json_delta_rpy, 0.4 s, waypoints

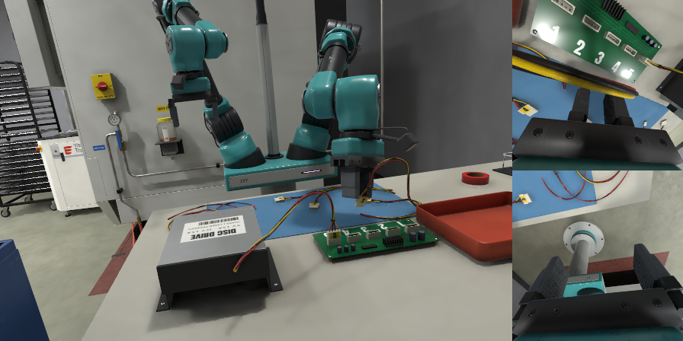R 530 -285 1081, 0 0 -100, 0 -100 0, 94. L 804 30 924, 25 -15 -96, 33 -92 23, 22. Camera 1351 -213 1142, -96 8 -26, 11 99 -11

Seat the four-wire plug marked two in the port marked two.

{"right": {"position": {"x": -0.1, "y": 0.0, "z": 0.1}}, "left": {"position": {"x": 33.3, "y": 26.3, "z": -10.0}, "rotation": {"roll": 11.5, "pitch": -10.2, "yaw": -11.0}, "grip": 0.00}}
